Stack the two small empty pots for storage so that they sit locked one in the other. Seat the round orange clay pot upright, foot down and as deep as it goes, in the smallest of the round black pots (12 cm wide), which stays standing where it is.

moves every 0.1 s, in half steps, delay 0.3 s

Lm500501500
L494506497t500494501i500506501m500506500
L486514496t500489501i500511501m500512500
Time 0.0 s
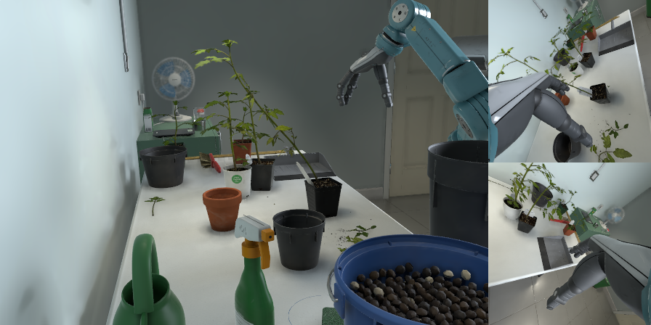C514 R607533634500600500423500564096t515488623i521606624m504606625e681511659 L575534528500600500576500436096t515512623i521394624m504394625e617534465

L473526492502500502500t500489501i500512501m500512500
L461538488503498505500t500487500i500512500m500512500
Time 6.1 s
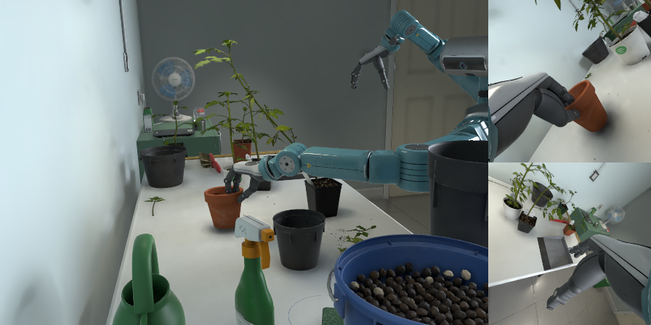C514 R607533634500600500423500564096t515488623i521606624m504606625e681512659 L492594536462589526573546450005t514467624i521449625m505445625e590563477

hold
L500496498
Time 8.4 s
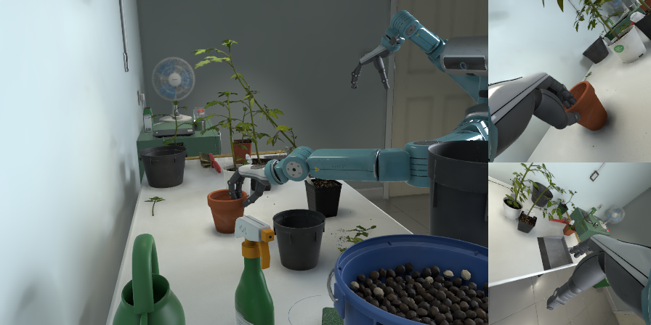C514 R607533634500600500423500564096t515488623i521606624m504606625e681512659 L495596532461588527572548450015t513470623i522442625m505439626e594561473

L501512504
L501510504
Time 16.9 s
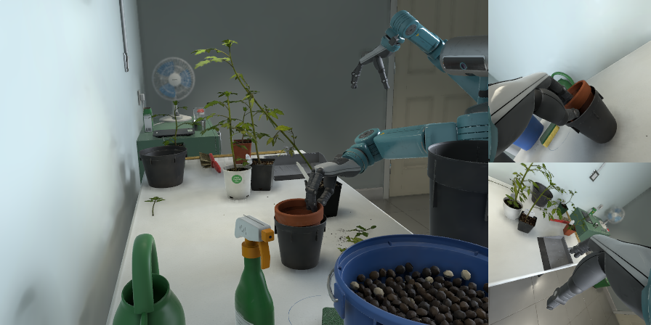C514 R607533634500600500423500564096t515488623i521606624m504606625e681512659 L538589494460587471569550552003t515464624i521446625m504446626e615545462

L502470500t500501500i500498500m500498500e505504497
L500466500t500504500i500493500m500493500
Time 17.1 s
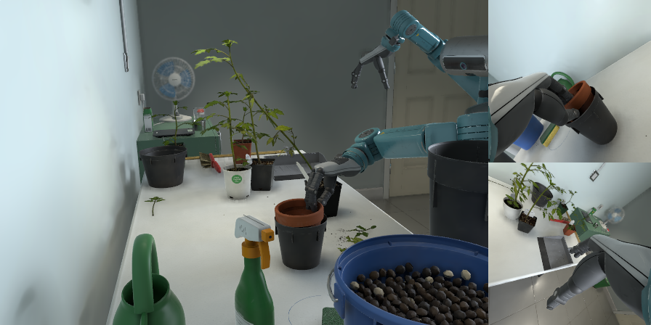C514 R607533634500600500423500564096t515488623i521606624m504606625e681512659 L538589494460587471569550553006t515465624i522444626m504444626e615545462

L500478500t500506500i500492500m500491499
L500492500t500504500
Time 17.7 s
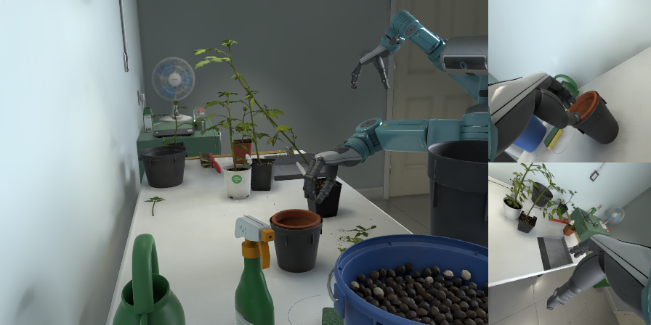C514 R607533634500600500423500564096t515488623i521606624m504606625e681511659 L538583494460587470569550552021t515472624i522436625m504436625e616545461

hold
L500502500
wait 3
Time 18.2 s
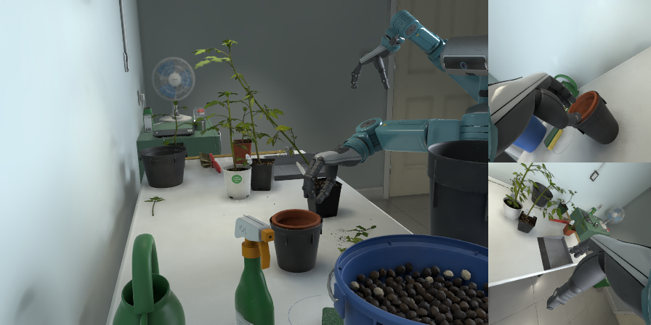C514 R607533634500600500423500564096t515488623i521606624m504606625e681511659 L538583494460587470569550552022t515472624i522435625m504434625e616545461

Lt505498501i500495501m500499500
Lt527486498i501475501m500488503
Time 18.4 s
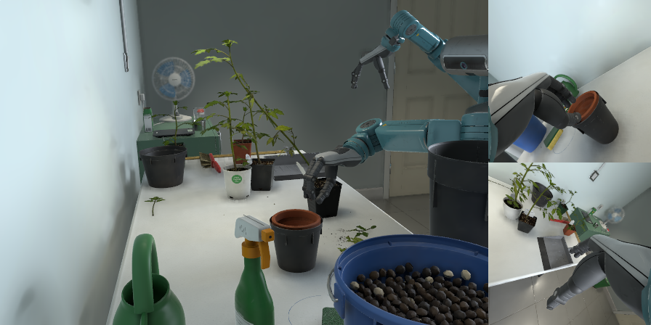C514 R607533634500600500423500564096t515488623i521606624m504606625e681511659 L538583494460587470569550552023t515472624i522435625m504434625e616545461

Lt546468486i503450492m499455503
Lt545451469i504440479m500436493
Lt521444458i503455477m500433476
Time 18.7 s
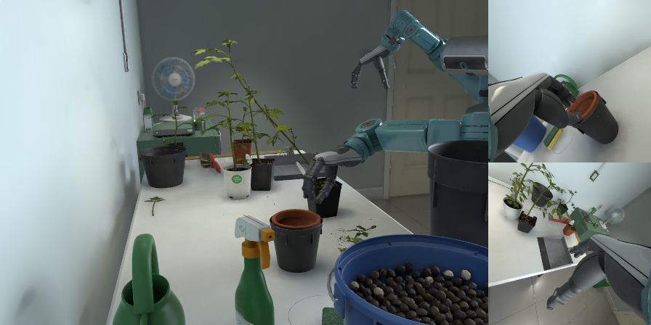C514 R607533634500600500423500564096t515488623i521606624m504606625e681511659 L538583494460587470569550552024t518471624i522431626m504434626e616545461

Lt494453462i502476484m501460478
Lt491474478i501490492m501482486
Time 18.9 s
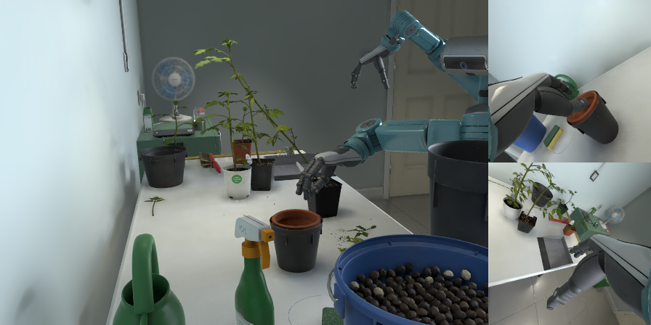C514 R607533634500600500423500564096t515488623i521606624m504606625e681511659 L538583494460587470569550552036t553452618i524397623m504404631e616545461

Lt494490490i501492492m500491491
Lt494496498
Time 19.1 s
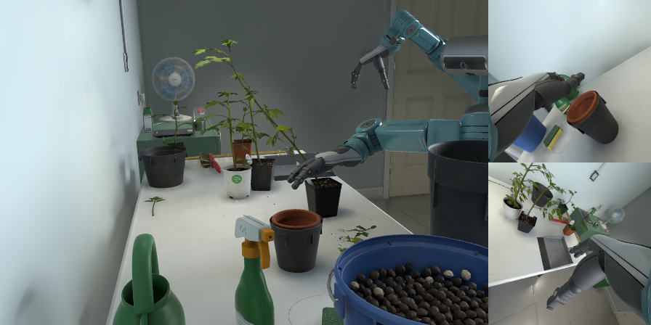C514 R607533634500600500423500564096t515488623i521606624m504606625e681511659 L538583494460587470569550552037t570415589i526367607m504360615e616545461

L491506493500500498500
L477518478m500499499
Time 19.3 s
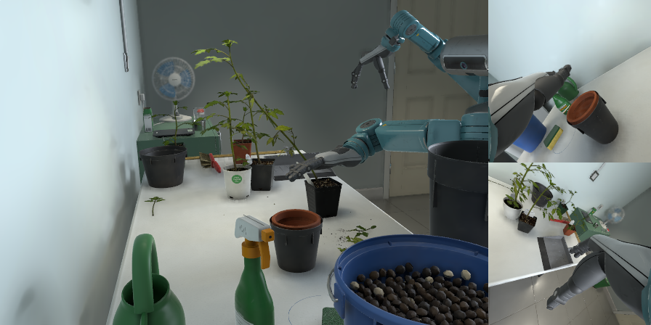C514 R607533634500600500423500564096t515488623i521606624m504606625e681511659 L538583494460587470569550552028t561399575i526362602m504351607e616545461

L465532464503500496500
L458544457
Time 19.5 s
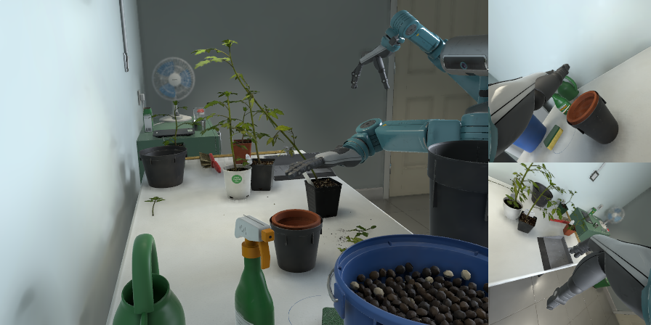C514 R607533634500600500423500564096t515488623i521606624m504606625e681511659 L538583494460587470569550552030t558397574i527358598m504347602e616545461

L456550455503500496500
L458556459503500496500
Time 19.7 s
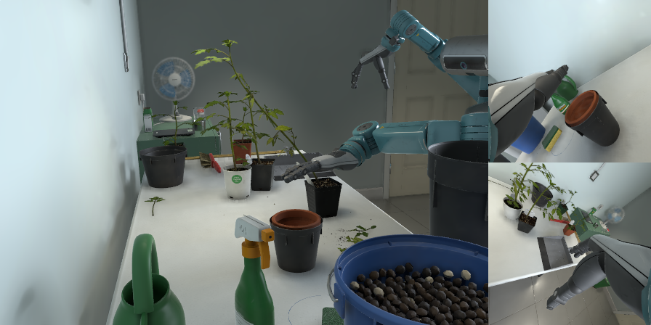C514 R607533634500600500423500564096t515488623i521606624m504606625e681511659 L535586491461587471570549553030t556396574i527357597m504346602e616545461

L467556467502500498500
L477554478502500498500
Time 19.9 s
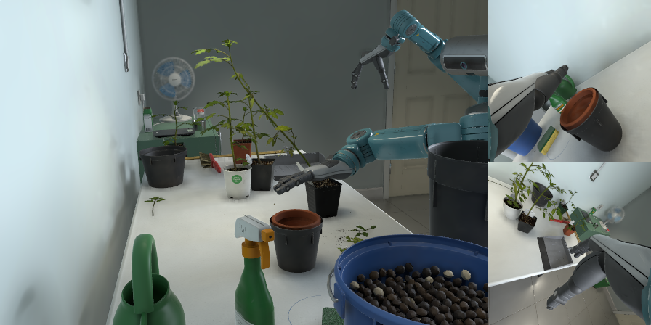C514 R607533634500600500423500564096t515488623i521606624m504606625e681511659 L530591486462588471570547553030t556396574i527357597m504346602e616545461

L488544488
L497534495
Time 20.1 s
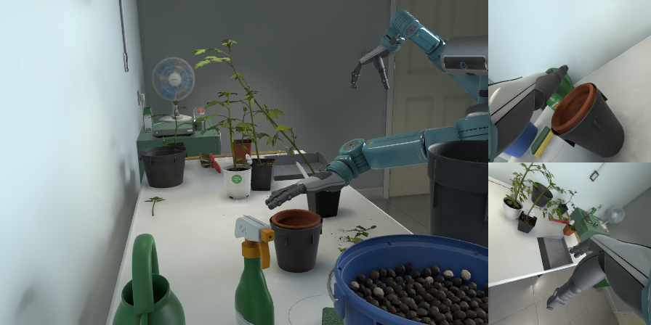C514 R607533634500600500423500564096t515488623i521606624m504606625e681511659 L526597482464589472571546554030t556396574i527357597m504346602e615546462

L500528500
L500524502
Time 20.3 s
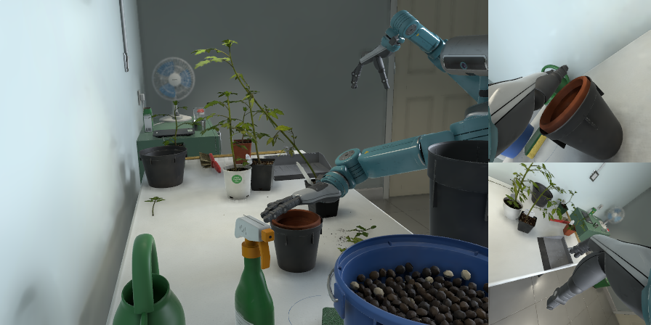C514 R607533634500600500423500564096t515488623i521606624m504606625e681511659 L524602480464589473571545554030t556396574i527357597m504346602e613547462

L500524500
L500524500
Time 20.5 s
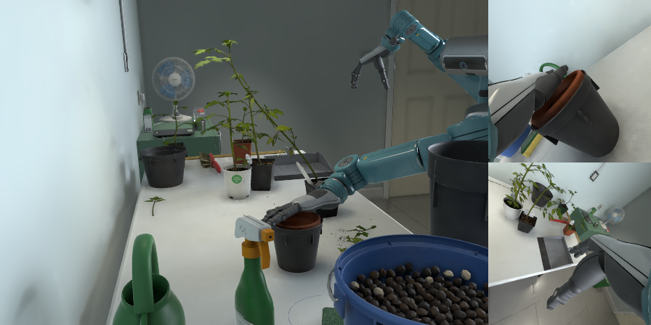C514 R607533634500600500423500564096t515488623i521606624m504606625e681511659 L524606480464589473571545554030t556396574i527357597m504346602e612547463

L500528500
L500534500t499500501
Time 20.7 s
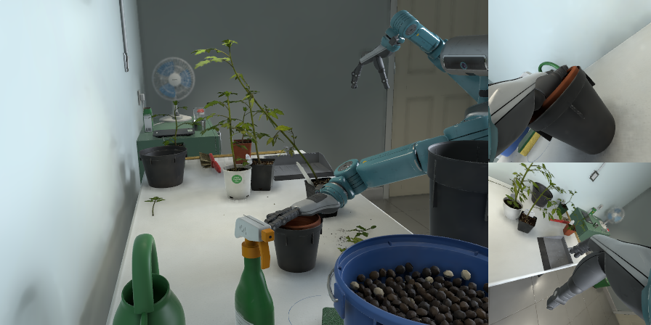C514 R607533634500600500423500564096t515488623i521606624m504606625e681511659 L524608480464589473571545554029t556396574i527357597m504346602e611548463

L500536500
Lt499501503
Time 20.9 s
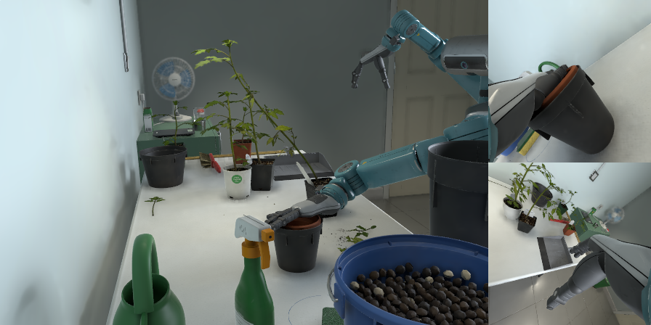C514 R608533635500600500423500564096t515488623i521606624m504606625e681511659 L524608480463589474571545554029t556396573i527357597m504346602e611548463

L500534498
hold
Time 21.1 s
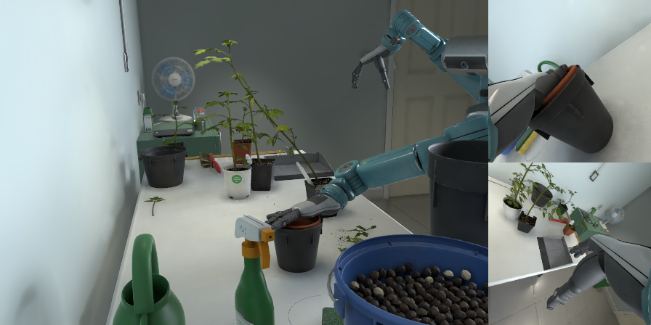C514 R608533635500600500423500564096t515488623i521606624m504606625e681511659 L524609480463590475571544555028t556395572i527357597m504346602e611548463

Lt500502504
L502534498494500497500t501503504
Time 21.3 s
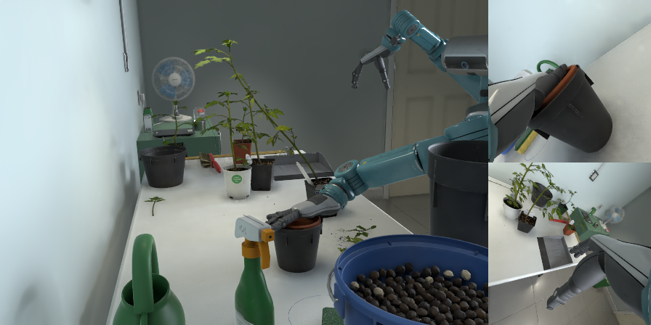C514 R608533635500600500423500564096t515488623i521606624m504606625e681511659 L524609480464590476571544555028t556395572i527357597m504346602e611548463

L504534499499500492500
L502534500501500496500
L498532502499500508500t499503506
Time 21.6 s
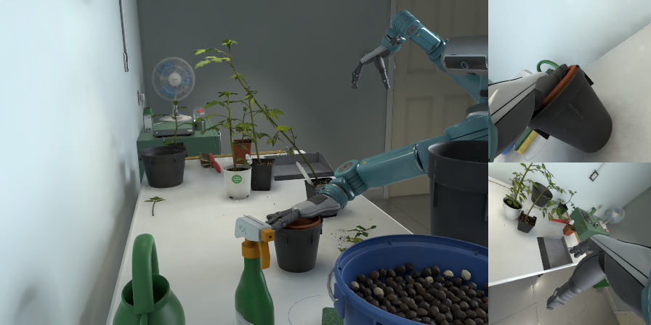C514 R608533635500600500423500564096t515488623i521606624m504606625e681511659 L524609480464590476571544555028t556395572i527357597m504346602e611548463

L496530499494500511500
L497530493483500508500t499504507
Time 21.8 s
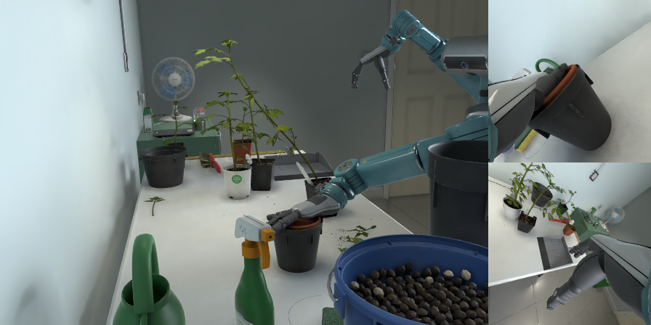C514 R608533635500600500423500564096t515488623i521606624m504606625e681511659 L524609481465591478572541556028t557395571i527357597m504346602e611548463

L501532492478500499500t498503506
L505534495482502487500
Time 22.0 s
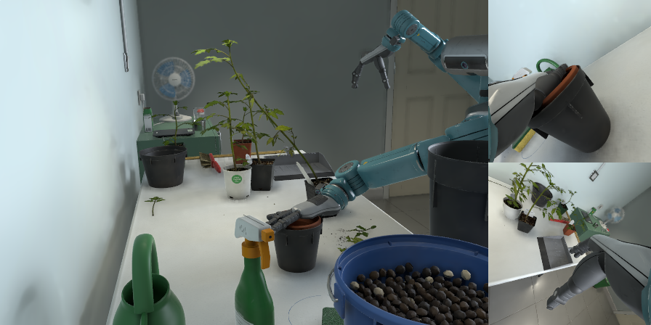C514 R608533635500600500423500564096t515488623i521606624m504606625e681511659 L523609481461590479570543557029t557396573i527357597m504346602e612548463

L506536499492502485500
L506538503504500488500
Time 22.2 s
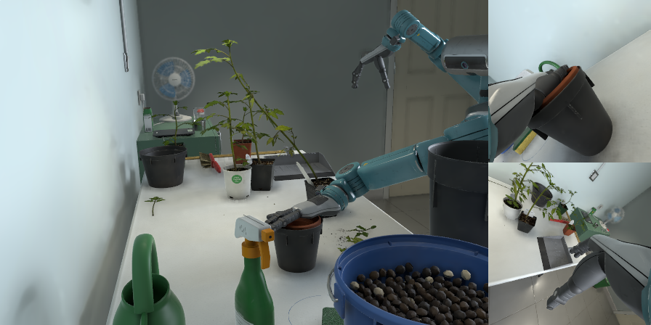C514 R608533635500600500423500564096t515488623i521606624m504606625e681511659 L523608480460588475569547555030t556397575i527357597m504346602e611548463

L502536502505500495500t499503506
L500534498498500502500
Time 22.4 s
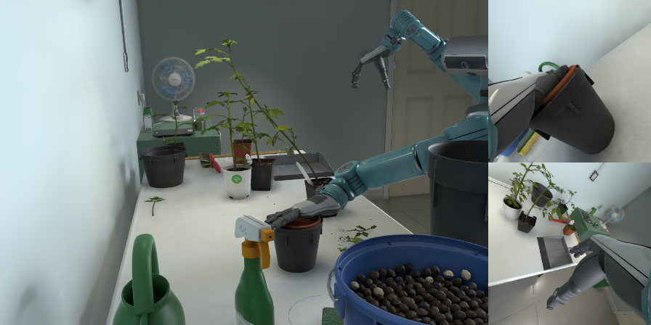C514 R608533635500600500423500564096t515488623i521606624m504606625e681511659 L524608480464589473571545554029t555396574i527357597m504346602e611548463

L498532498491500503500
Lt499504507
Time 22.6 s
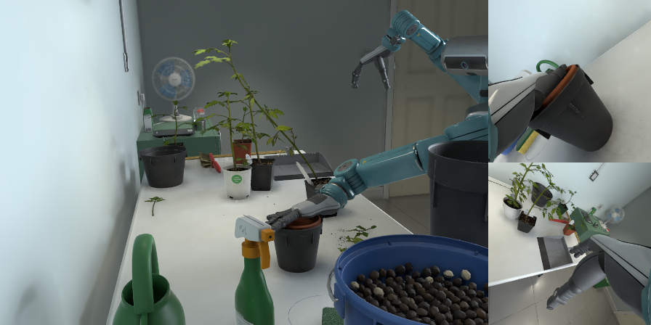C514 R608533635500600500423500564096t515488623i521606624m504606625e681511659 L524609480465591476572542556028t555395572i527357597m504346602e611548463

Lt500504507
hold
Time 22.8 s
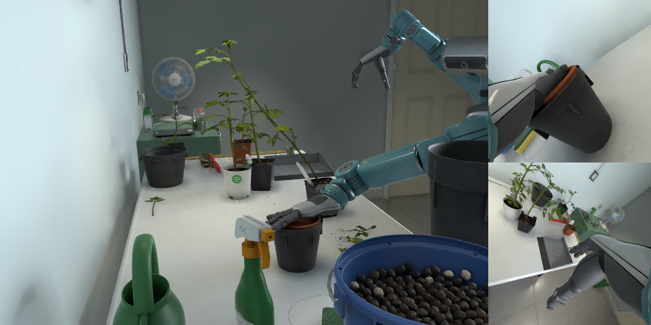C514 R608533635500600500423500564096t515488623i521606624m504606625e681511659 L524609480462590476570544556029t556395573i527357597m504346602e611548463

hold
L503518496t501503505
L505500497
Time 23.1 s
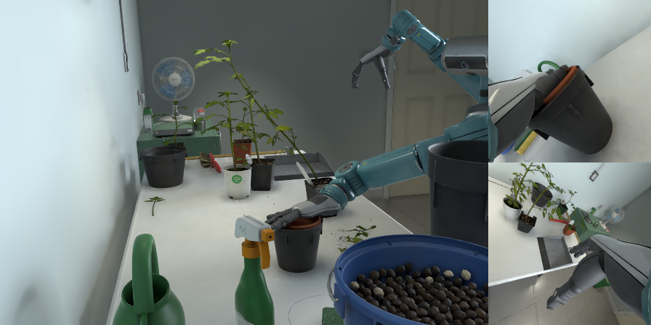C514 R608532635500600500423500564096t515488623i521606624m504606625e681511659 L523608480462589476570545555029t556396574i527357597m504346602e611548463

L506472501t502504505e511498496
L508444503t501504504e519494493
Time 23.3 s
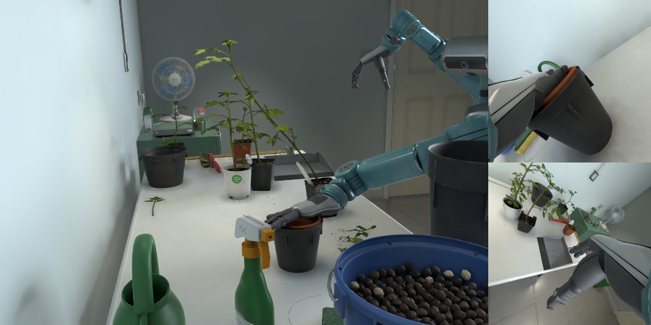C514 R608533635500600500423500564096t515488623i521606624m504606625e681511659 L523608481462589475570545555029t555396574i527357597m504346602e611548463

L513422508t500501501
L518414513t499497497
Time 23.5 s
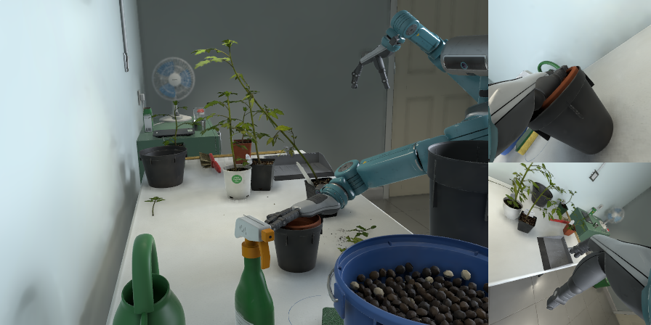C514 R607533635500600500423500564096t515488623i521606624m504606625e681512659 L524608480463589475571545555030t556396575i527357597m504346602e612548463

L525416520t499497496
L533420525t499497496
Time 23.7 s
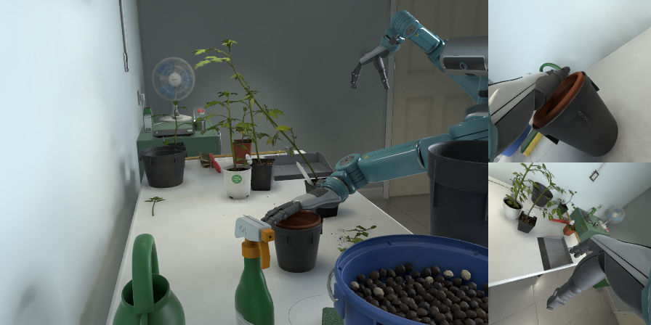C514 R607533634500600500423500564096t515488623i521606624m504606625e681512659 L524602481463589474571545554033t556399579i527357597m504346602e614547462

L536434528t501499498
L536448528t499499499
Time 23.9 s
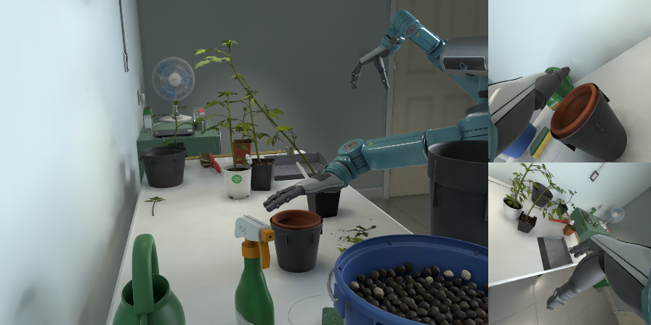C514 R607532634500600500423500564096t515488623i521606624m504606625e681512659 L526593482463589473571545554032t556399578i527357597m504346602e616545461

L531464523t501500500
L522476517
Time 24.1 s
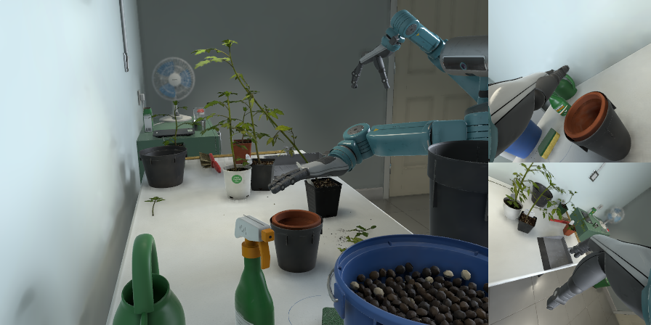C514 R607532634500600500423500564096t515488623i521606624m504606625e681512659 L530584485463589473571545554030t556397575i527357597m504346602e619544461

L511488508
L504498503
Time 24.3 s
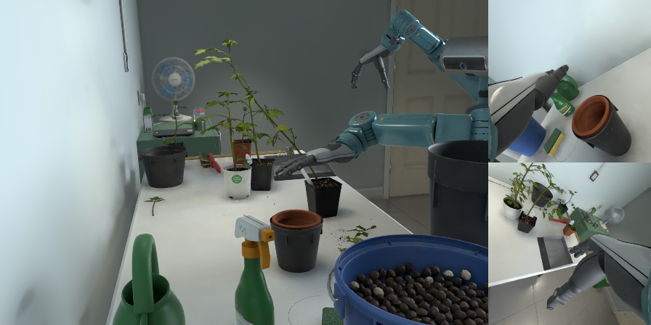C514 R607533634500600500423500564096t515488623i521606624m504606625e681512659 L534579488463589473571545554030t556396574i527357597m504346602e620543461

Lt499499500
hold
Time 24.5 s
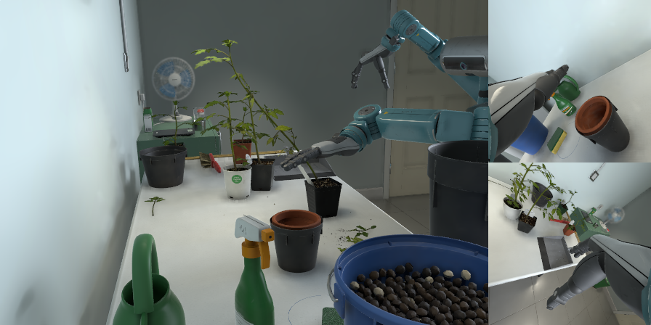C514 R607533634500600500423500564096t515488623i521606624m504606625e681512659 L536576489463589473571545554030t557397574i527357597m504346602e621543460

hold
Lt499500500
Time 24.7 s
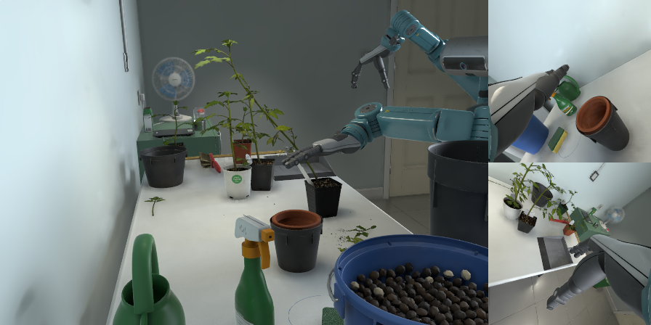C514 R607533634500600500423500564096t515488623i521606624m504606625e681512659 L537575490463589473571545554030t557397574i527357597m504346602e621543460

hold
hold
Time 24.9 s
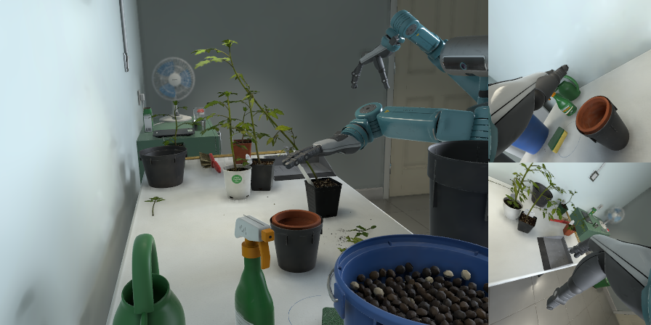C514 R607533634500600500423500564096t515488623i521606624m504606625e681512659 L537575490463589473571545554029t556396574i527357597m504346602e621543460

hold
hold
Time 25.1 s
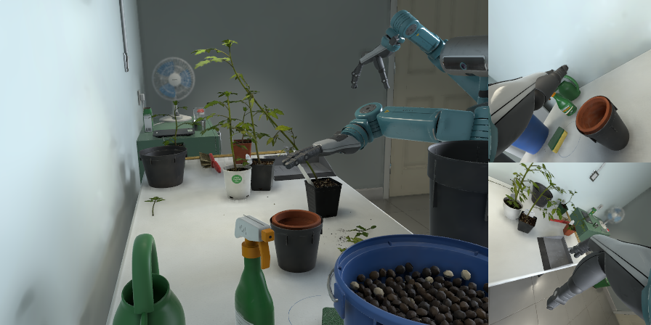C514 R607533634500600500423500564096t515488623i521606624m504606625e681512659 L537575490463589473571545554029t556396574i527357597m504346602e621543460

hold
hold
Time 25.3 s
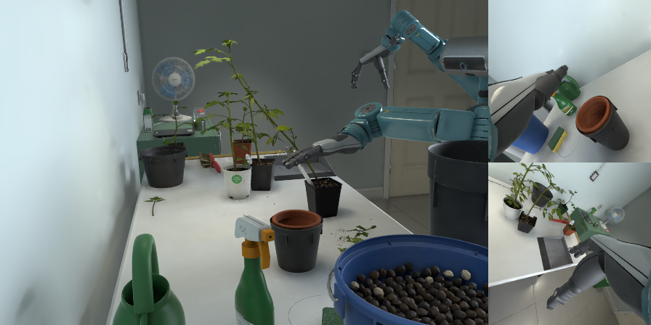C514 R607533634500600500423500564096t515488623i521606624m504606625e681512659 L537575490463589473571545554029t555396574i527357597m504346602e621543460

hold
hold
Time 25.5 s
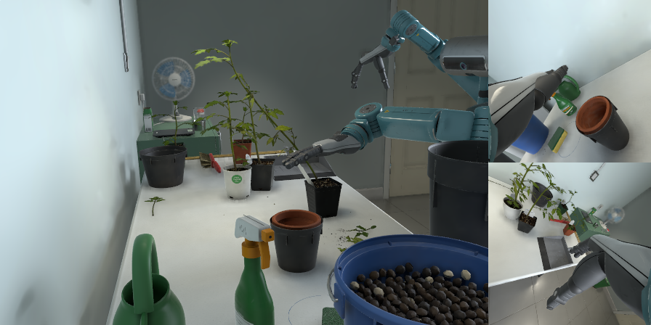C514 R607533634500600500423500564096t515488623i521606624m504606625e681512659 L537575490463589473571545554029t555396574i527357597m504346602e621543460

hold
hold
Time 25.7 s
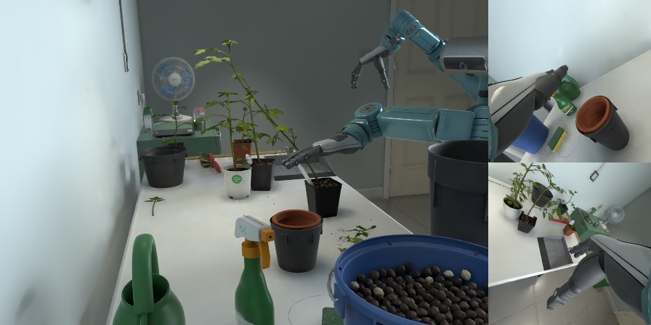C514 R607533634500600500423500564096t515488623i521606624m504606625e681512659 L537575490463589473571545554029t555396574i527357597m504346602e621543460

done
